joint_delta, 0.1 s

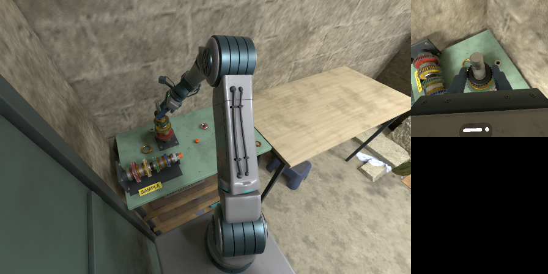R joints 20 36 14 97 51 49 68, 647 54 215, 28 66 -70, 92 -39 0, 49. Torso joints 519. Camera -7 117 747, 60 -28 -75, -42 -91 0

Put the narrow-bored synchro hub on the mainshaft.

R500517500503502486488490
